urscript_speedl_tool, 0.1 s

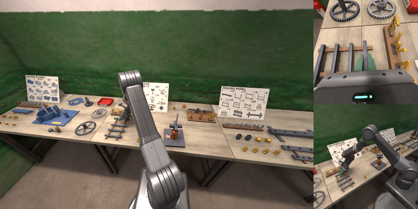R -334 689 680, -66 75 6, 9 0 100, 12. Base. Head 7 38. Camera 736, 0 61 79, 100 0 0

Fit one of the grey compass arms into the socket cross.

speedl(in_tool([-0.132, -0.024, -0.196, 0.52, 0.00, -0.59]), a=5)
rq_move(255)
set_base([0.000, 0.000, 0.00])
set_head([0.00, 0.00])
